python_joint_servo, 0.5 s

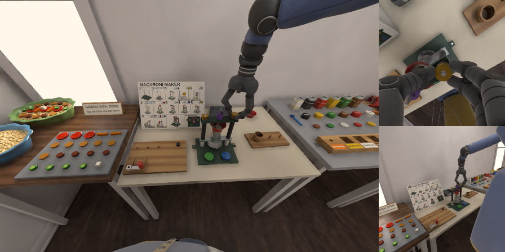R joints 138 31 -124 120 -64 31 -69, 640 -134 239, 0 0 -100, -45 -89 0, 19, tips 0 -22 176, 15 21 178, -15 20 177. Torso joints 544. Head 8 42. Camera 138 7 587, 74 11 -67, 14 -99 0
arm.servo_j([2.407, 0.535, -2.164, 2.100, -1.119, 0.538, -1.200])
arm.gripper.move(0.019)
arm.move_thumb(0.000, -0.022, 0.176)
arm.move_index(0.015, 0.021, 0.178)
arm.move_middle(-0.015, 0.020, 0.177)
torso.move(0.544)
head.move(0.139, 0.730)

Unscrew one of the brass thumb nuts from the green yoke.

arm.servo_j([2.457, 0.510, -2.235, 2.108, -1.040, 0.557, -2.175])
arm.gripper.move(0.005)
arm.move_thumb(0.000, -0.012, 0.172)
arm.move_index(0.015, 0.013, 0.176)
arm.move_middle(-0.015, 0.014, 0.175)
torso.move(0.545)
